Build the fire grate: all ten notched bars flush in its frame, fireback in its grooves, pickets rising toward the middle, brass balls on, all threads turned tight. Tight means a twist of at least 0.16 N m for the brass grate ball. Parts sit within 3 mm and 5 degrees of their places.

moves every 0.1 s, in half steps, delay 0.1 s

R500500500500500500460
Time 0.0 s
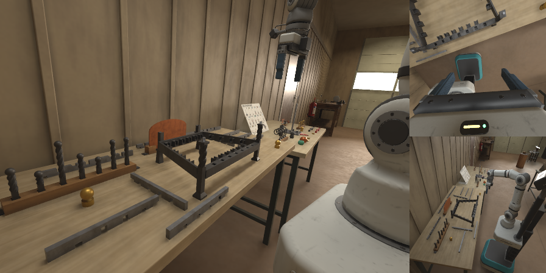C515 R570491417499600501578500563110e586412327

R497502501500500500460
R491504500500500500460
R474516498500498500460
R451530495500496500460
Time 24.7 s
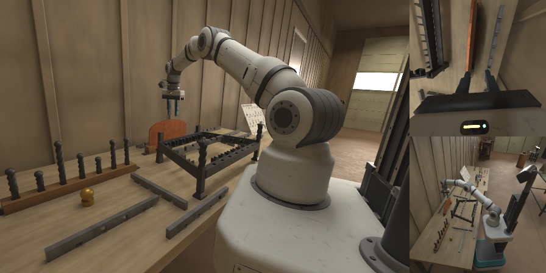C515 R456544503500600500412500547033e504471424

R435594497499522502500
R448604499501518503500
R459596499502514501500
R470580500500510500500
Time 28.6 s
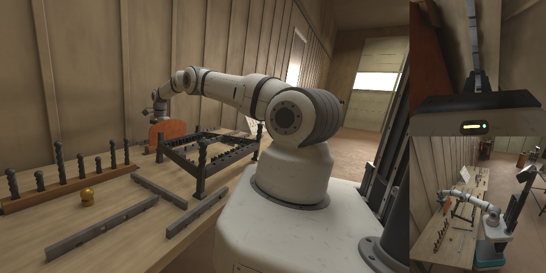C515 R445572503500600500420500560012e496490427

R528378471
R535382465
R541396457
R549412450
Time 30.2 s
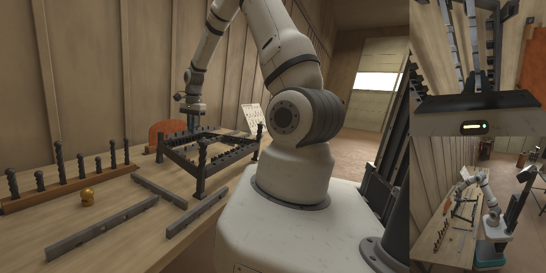C515 R490554455500600500420500561012e523430396

hold
R501498498
hold
R500496500
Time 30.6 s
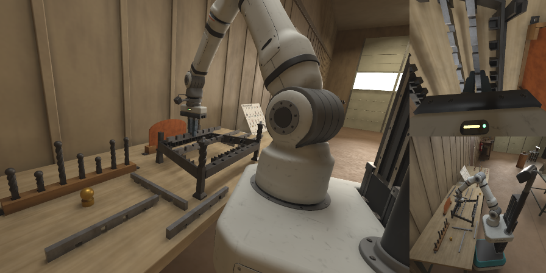C515 R491555454500600500420500561012e523430397

hold
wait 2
R500500500499500502500
R502506501
R502508501499500502500
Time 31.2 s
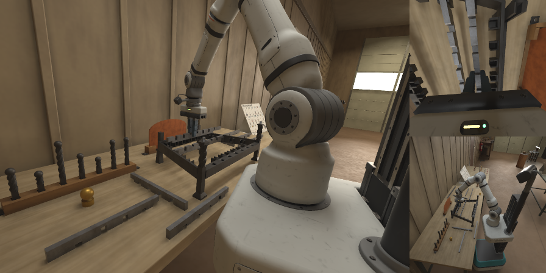C515 R490555455499600500420500560012e523431397

R500508500
R500506500
R501506498
R501508498
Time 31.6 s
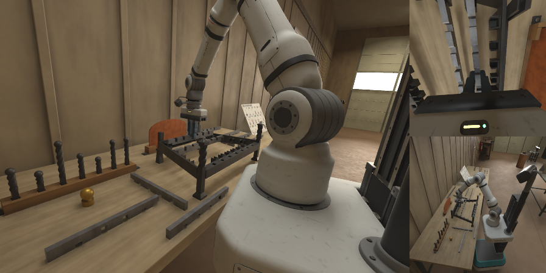C515 R490558455499600499420499560012e522432399

R502508501
R502508501
R502506501
R502506501
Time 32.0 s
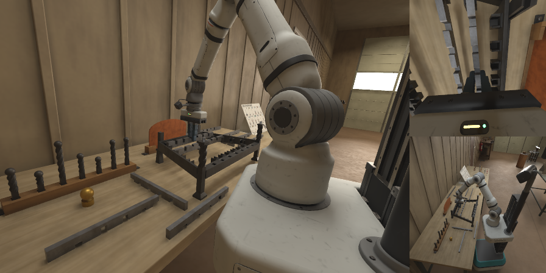C515 R491560455499600499420500560012e522433400

R502508501
R500508500
R500508500
R500506500
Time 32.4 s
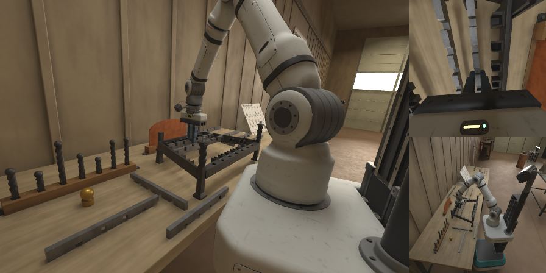C515 R491562455499600500420500560012e521434401

hold
R500502500
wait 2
R500496500500500500500
hold
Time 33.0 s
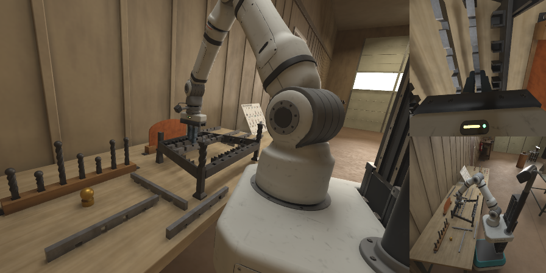C515 R491563455499600500420499561012e521434401

hold
hold
R500500500500500500522
hold
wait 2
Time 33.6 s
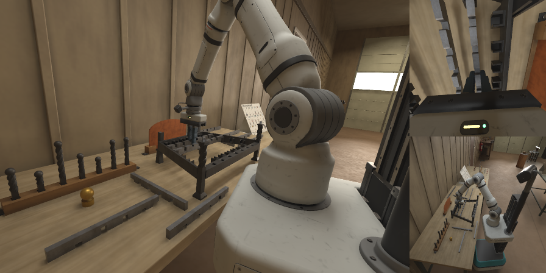C515 R491563455499600500420499561018e521434401

hold
hold
hold
R500498500
R502490501497500501500
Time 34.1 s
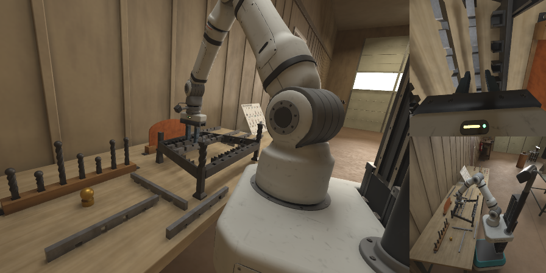C515 R491563455499600500420499560034e521434401

R505468502
R516452507
R538448519
R562458532
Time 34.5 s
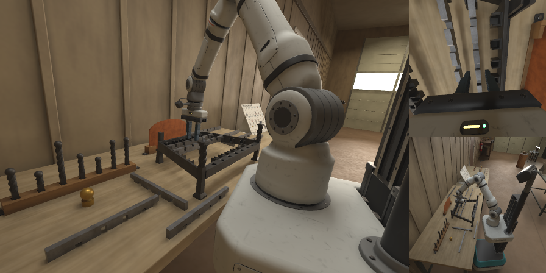C515 R493556456499600499420500560034e525430398

R587476545
R602490552
R609498555
R609500555
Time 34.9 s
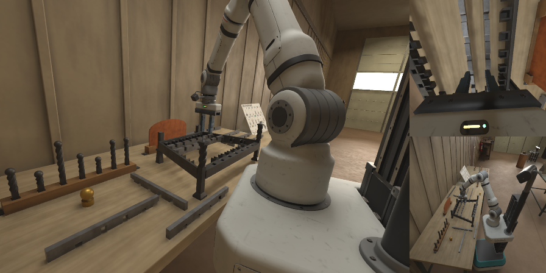C515 R512551465499600499420500560034e535430401

R611500556
R611500556
R611498556
R609500555
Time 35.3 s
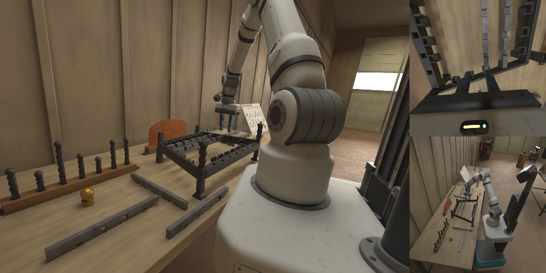C515 R535551477499600499420500560034e546433408

R608502557
R608504557
R611504556
R611502556503502499500
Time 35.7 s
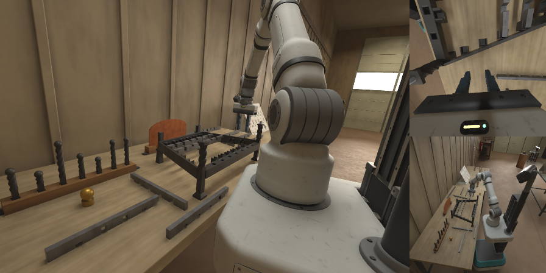C515 R558551489499600499420500560034e557439415

R610502558
R606506556501500498500
R602512552
R590520544
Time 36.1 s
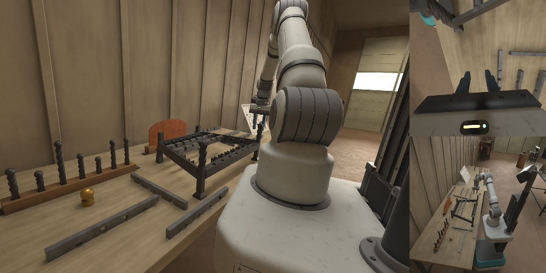C515 R582552501499600499421500561034e568449423

R564530533
R538534519
R514526508
R504512502
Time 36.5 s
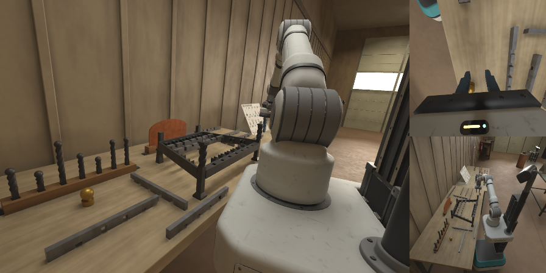C515 R594559507499600499421500561034e573457427

hold
R500502500
hold
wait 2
R496496498500504500500
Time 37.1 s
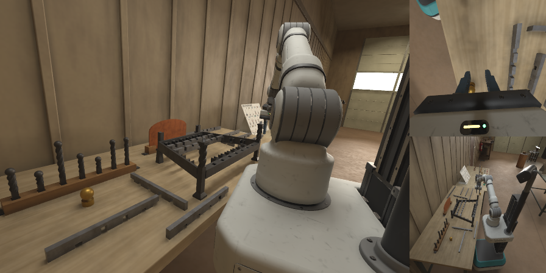C515 R594560507500600500421500561034e573458427

R493490497500510500500
R480472491500524500500
R467456485501540498500
R455440482501552498500
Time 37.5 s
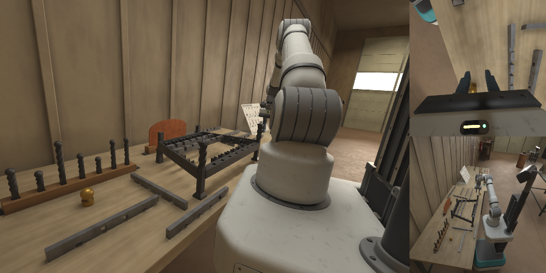C515 R590554505500600500432500573034e571453425

R448434479500560500500
R449432477500564500500
R451438478500562500500
R460458482500550500500
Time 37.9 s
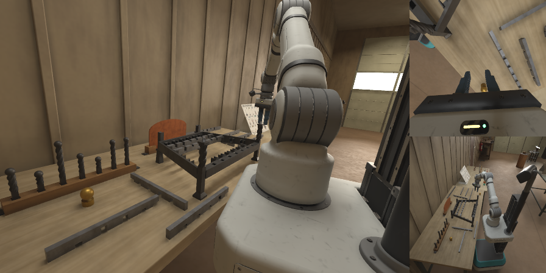C515 R579541501500600501471499596034e564443417

R471480487498536499500
R484498493497520501500
R495502498499508502500
R498504499
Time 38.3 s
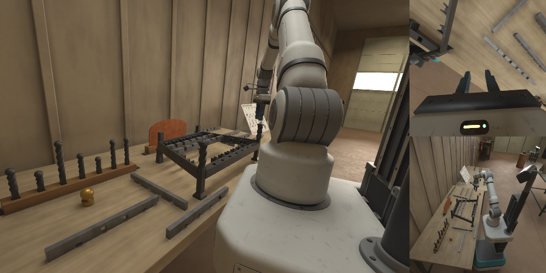C515 R575539499500600500488500599034e562441415

hold
hold
hold
hold
R500502504
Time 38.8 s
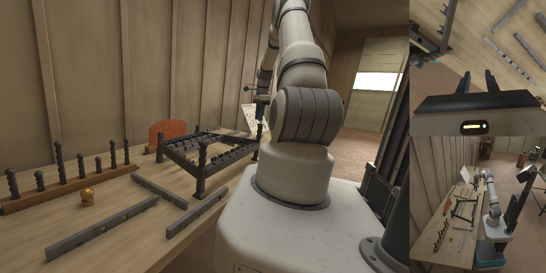C515 R575539499500600500488500599034e562441415

R501506513500502500500
R502516536500506500500
R502526560500510500500
R503540582500514500500
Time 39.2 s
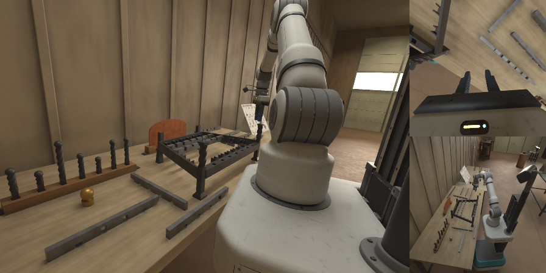C515 R575542506500600500492500600034e563447421

R502546597501516498500
R503550602501518498500
R502552597500516500500
R503550576502514501500
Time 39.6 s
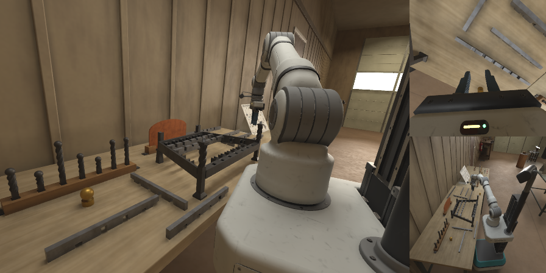C515 R576552526500600499504501600034e564471437

R503544552503510499500
R501528527
R501516512
hold
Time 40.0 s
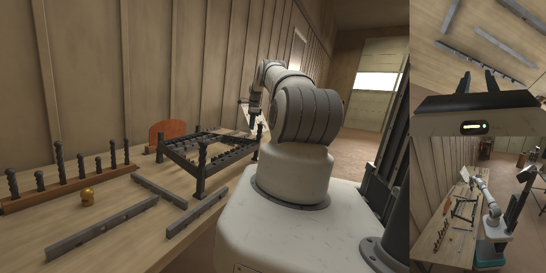C515 R576559533500600500508500600034e564486442

hold
hold
hold
R502502501500498500500
R501502503500492500500
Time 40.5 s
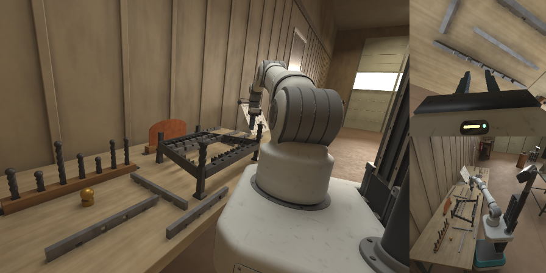C515 R576559533500600500508500600034e564486442

R505506504500478496500
R509510509499462493500
R512516512500448489500
R513520515503440488500
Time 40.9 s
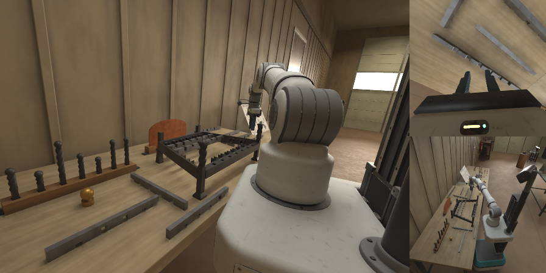C515 R578561535504600500488500599034e564490443

R513518515505436489500
R512518516505436489500
R512518518507438490500
R511522516509440491500
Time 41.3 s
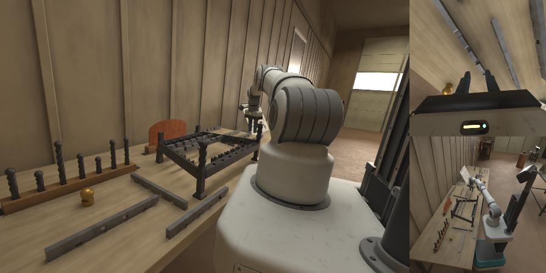C515 R580565538511599507445500583034e563489443

R510526513508452492500
R507530510504466495500
R504522506503480497500
R502512501
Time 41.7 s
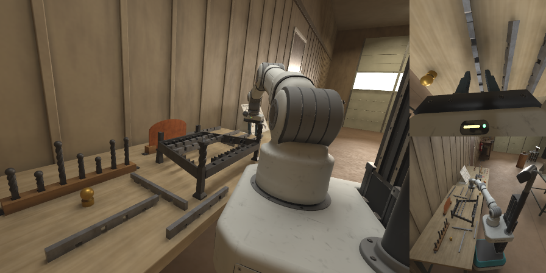C515 R582570540512598515421500562034e564488443

hold
R500502500
hold
hold
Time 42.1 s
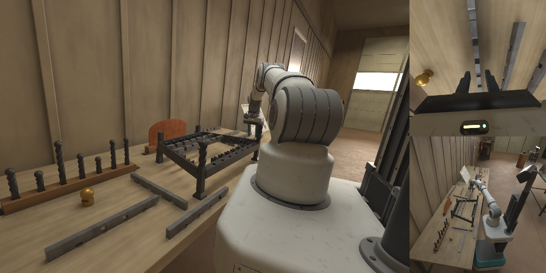C515 R582571540512598516420500561034e564488443

R500504500
R500510500
R498522499
R498532499
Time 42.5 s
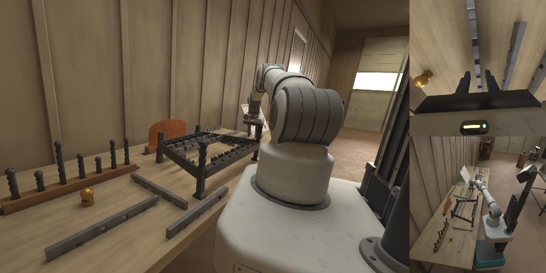C515 R582574541512598516421500561034e564489443

R498534499
R500528500
R500518500
R500510500
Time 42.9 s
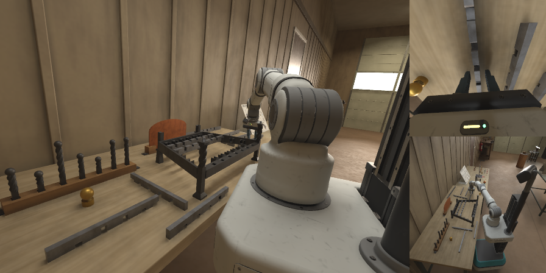C515 R582580540512598516421500561034e564493444

hold
hold
R500500500500500500466
hold
hold
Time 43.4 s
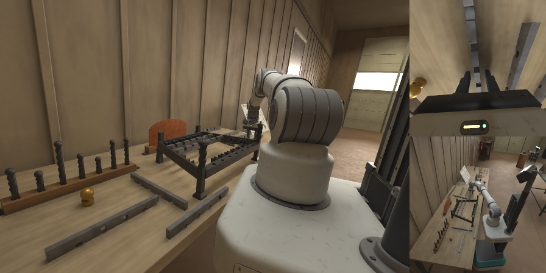C515 R582580541512598516421500561026e564493444

hold
hold
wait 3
R500494500
R499488497500502500500
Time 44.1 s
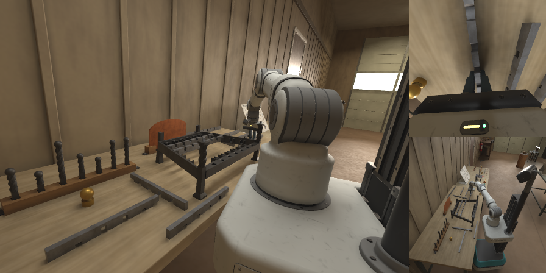C515 R582580540512598516421500561011e564493444

R494468489500510500500
R486444478500520500500
R472426459500534500500
R463420442500548500500
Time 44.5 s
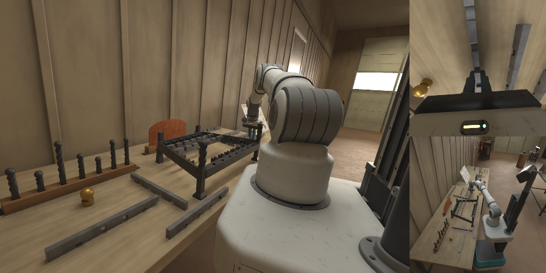C515 R580573537514598514428500569011e562481441

R456420432500558500500
R455424429500560500500
R453430429500560500500
R452430426500562500500
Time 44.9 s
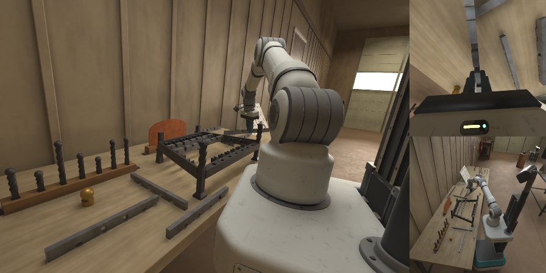C515 R571559524519598508463500593011e555461432

R452428426500562500500
R452430426498562499500
R451430428498562499500
R449432427500562500500
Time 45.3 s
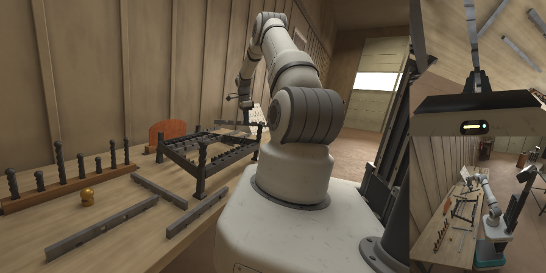C515 R561545508520598498509500600011e550448423

R449432427500562500500
R451434428499562502500
R451446428499562502500
R449464427500562500500
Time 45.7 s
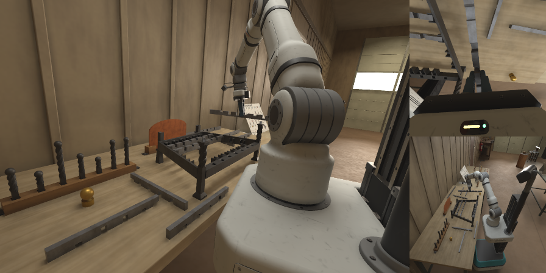C515 R550532493517598490553500585011e546437412

R449488427498562499500
R449508429500562500500
R449522429500562500500
R449526429500562500500
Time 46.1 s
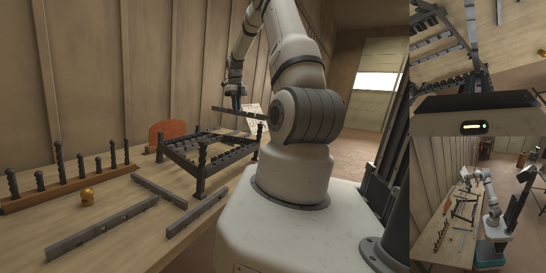C515 R540532478511598484585499552011e544431404

R449528429497562501500
R448528431499562502500
R448528431500560500500
R449526429500560500500
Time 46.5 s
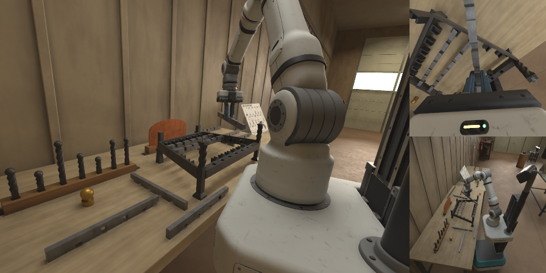C515 R528539463501598481600500508011e541427399

R450528430498562499500
R451528432498562499500
R452530435500558500500
R456532441500552500500
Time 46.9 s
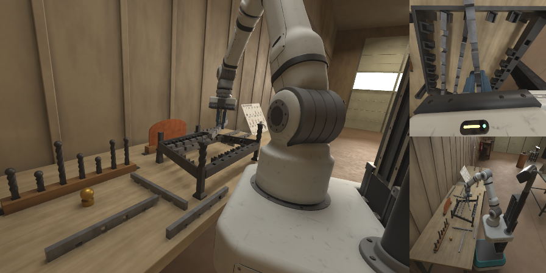C515 R518546449493598482593500462011e539424393

R468532455499540502500
R479530473499524502500
R490520487500512500500
R498508495500504500500
